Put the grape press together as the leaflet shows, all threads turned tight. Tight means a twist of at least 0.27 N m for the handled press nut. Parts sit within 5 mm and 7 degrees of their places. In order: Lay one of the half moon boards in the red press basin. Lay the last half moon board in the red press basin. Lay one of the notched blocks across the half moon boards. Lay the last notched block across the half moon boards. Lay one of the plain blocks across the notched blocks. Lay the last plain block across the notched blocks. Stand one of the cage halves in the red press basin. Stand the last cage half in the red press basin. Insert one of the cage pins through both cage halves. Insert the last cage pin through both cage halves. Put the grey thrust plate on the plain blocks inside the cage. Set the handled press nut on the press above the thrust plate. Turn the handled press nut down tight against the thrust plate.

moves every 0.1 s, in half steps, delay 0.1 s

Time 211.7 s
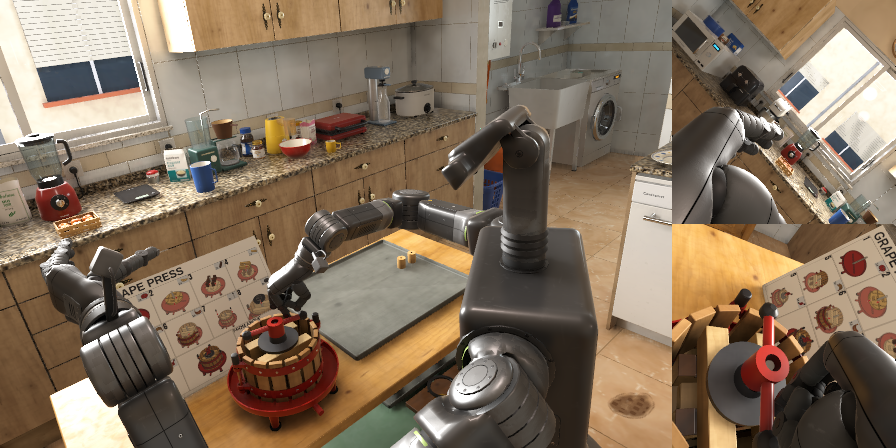C524 R462652473499600500400499493000t522544581i517549625m506544575r490540566l478539559e539617533 L416565398501498600599516500096t515512623i521394624m504394625r487393622l472396602e471641329

R509500448i500499500
R497498461i499503501
R493498469i499503501
R491498474i500501500
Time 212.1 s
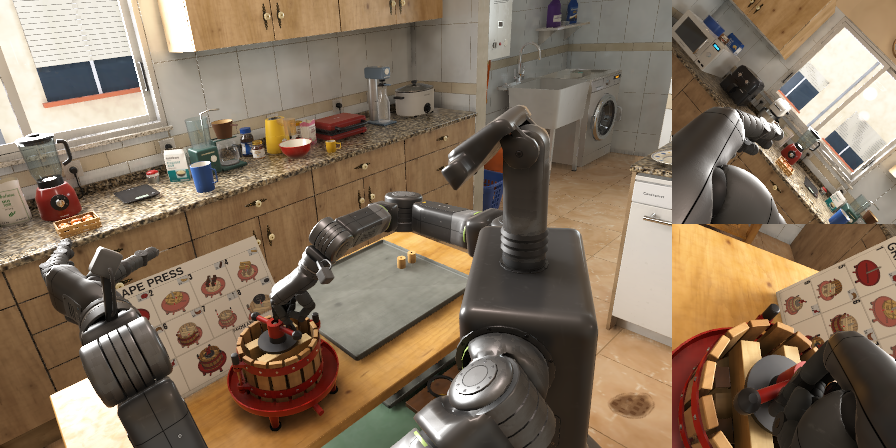C524 R463652465500600500400500493000t522544581i517548624m506544575r490540566l478539559e534617530 L416565398501498600599516500096t515512623i521394624m504394625r487393622l472396602e471641329

R489500476i500501500
R491500480
hold
Ri498509504
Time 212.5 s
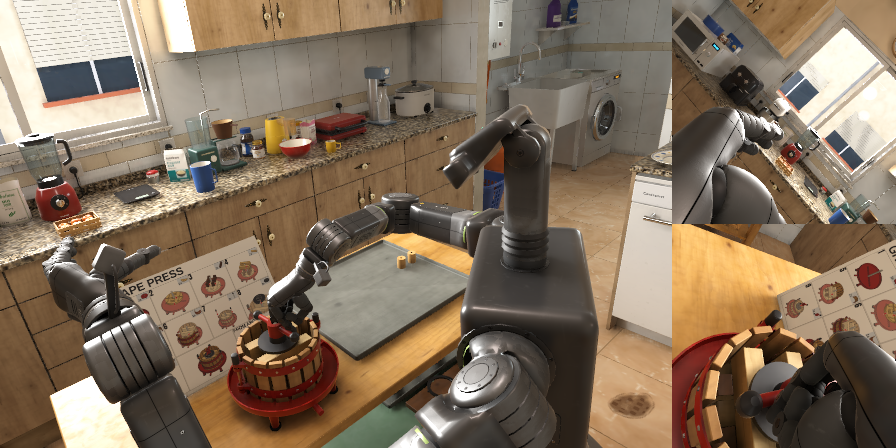C524 R462652463500600500400500494000t522544581i519540621m506544575r490540566l478539559e531617528 L417565399501499600599516500096t515512623i521394624m504394625r487393622l472396602e471641329

Ri498511504
R498500488i498511504
R503500497
R507496508
R509480518
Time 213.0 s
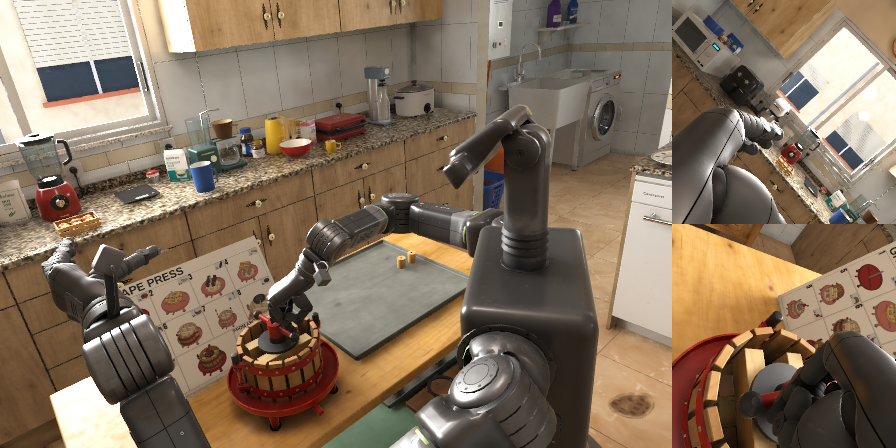C524 R462652462500600500400500493000t522544581i519540620m506544575r490540566l478539559e532617528 L417565399501499600599516500096t515512623i521394624m504394625r487393622l472396602e471641329

R511460526i498509503
R525430521i500501501
R541408508i500498500e515450512
R560402502e519444512
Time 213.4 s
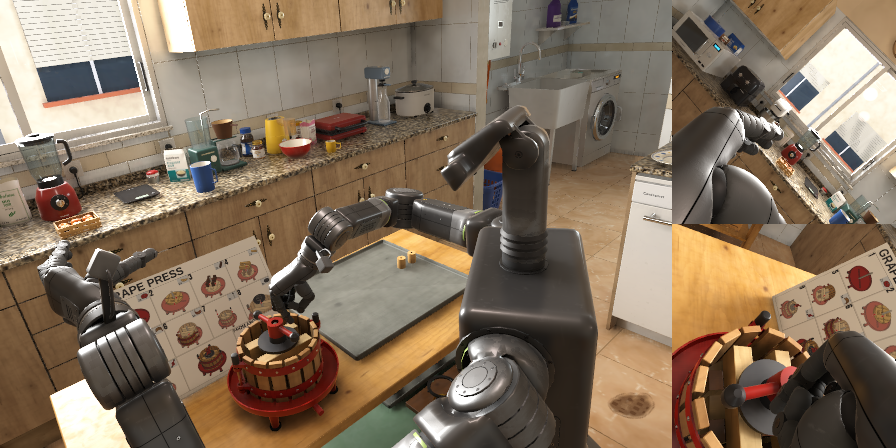C524 R465644466500600500400500493000t522544581i517551625m506544575r490540566l478539559e535614531 L416566398500498600599516500096t515512623i521394624m504394625r487393622l472396602e471641329

R571410498e524448513
R568426499
R558438500
R543456501
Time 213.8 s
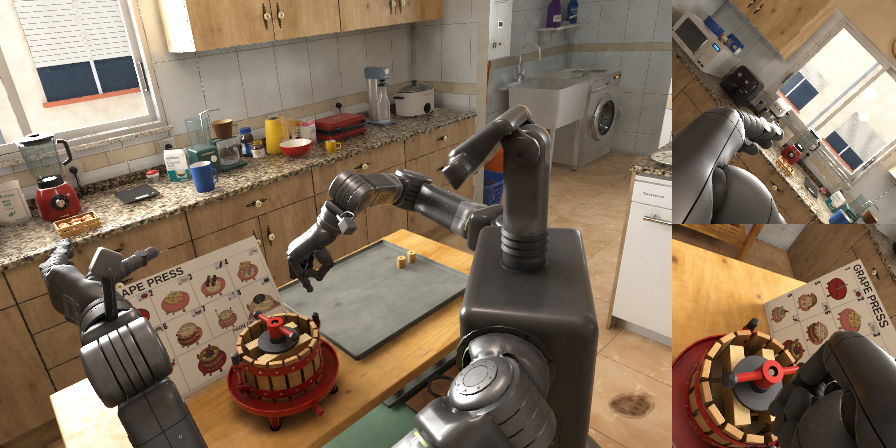C524 R477626466499600500400499493000t522544581i517548625m506544575r490540566l478539559e539603533 L416565398501498600599516500096t515512623i521394624m504394625r487393622l472396602e471641329

R530470500
R517484500
R508492499
hold
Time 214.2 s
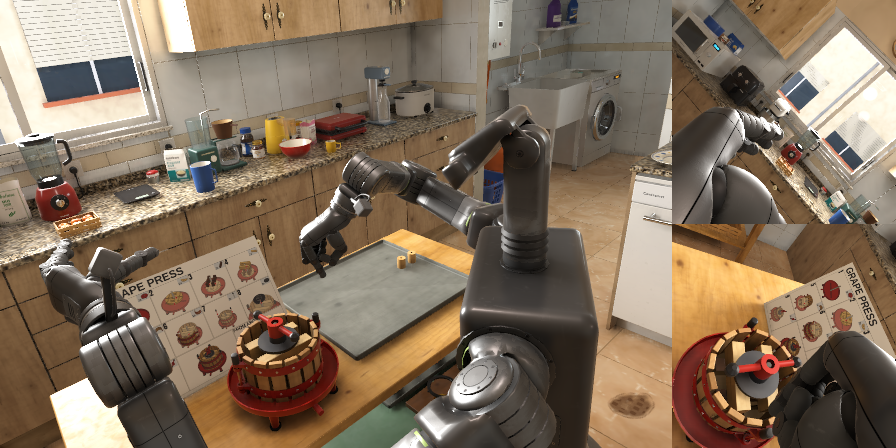C524 R484620466500600500400500493000t522544581i517548625m506544575r490540566l478539559e542600534 L416566398501498600599516500096t515512623i521394624m504394625r487393622l472396602e471641329

hold
hold
R503498501t499501508i499508503m500500504r500500501
Rt497492529i499527504m500501520r500498513l500498506
Rt495468542i502545502m498522541r498511539l500501527
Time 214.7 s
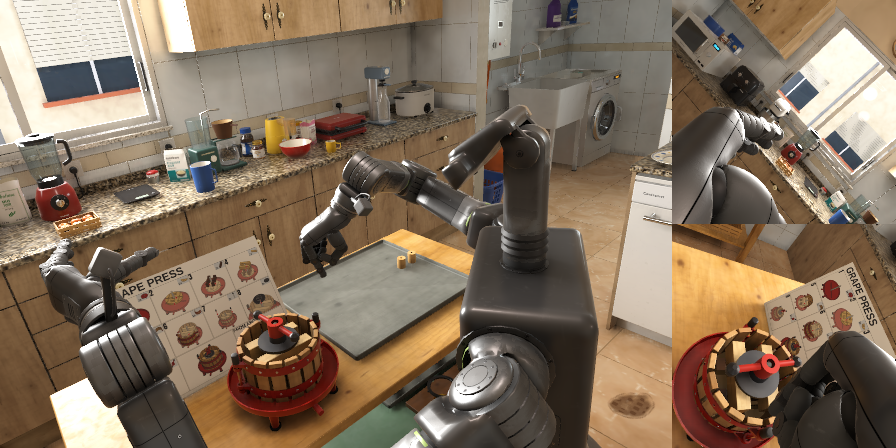C524 R484619466500600500400500493000t521544582i517550625m506544575r490540566l478539559e542600534 L416565398501498600599516500096t515512623i521394624m504394625r487393622l472396602e471641329

Rt495449534i504544499m498555545r497547554l497525546
Rt497454515m499554529r496564541l493560538
Rt498471500i503519495m500537509r499549517l494560517
Rm500518499r501523500l497542496
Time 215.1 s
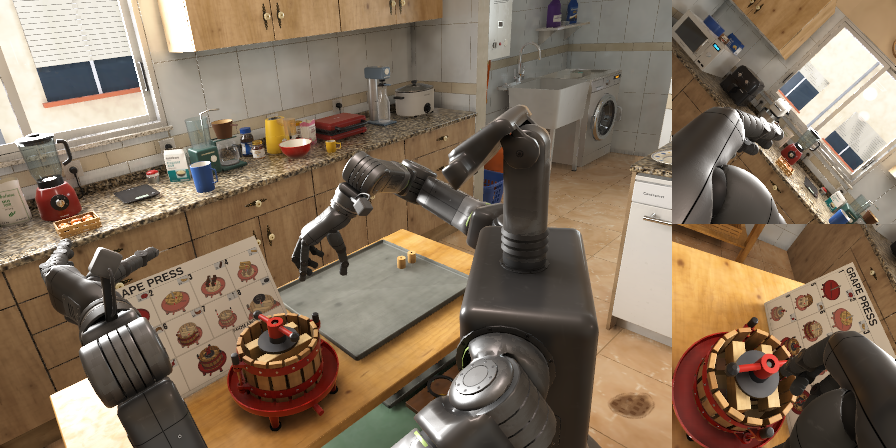C524 R484619466500600500400500493078t516500626i520597627m504588626r487578622l474561607e542600534 L416565398501498600599516500096t515512623i521394624m504394625r487393622l472396602e471641329

Rm500509500r501511498l501514495
Rl501507496
Rt500499500m500502500
hold
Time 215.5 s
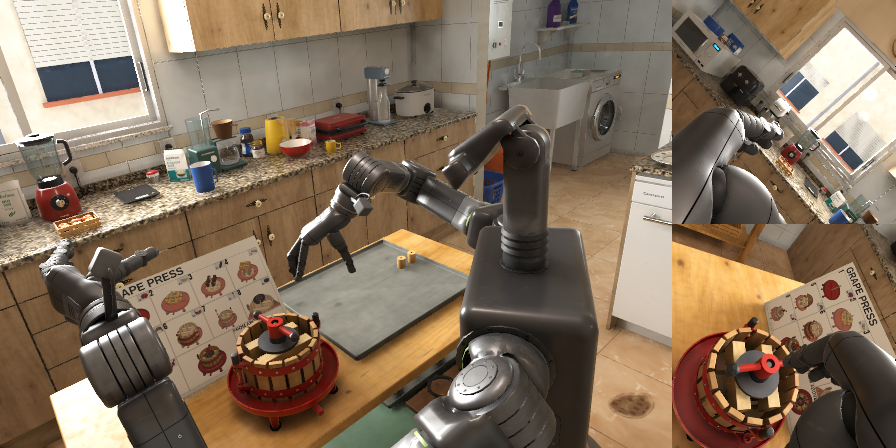C524 R484619466500600500400500493096t515489623i521601626m504606625r488605622l472602603e542600534 L416565398501498600599516500096t515512623i521394624m504394625r487393622l472396602e471641329

hold
hold
hold
hold
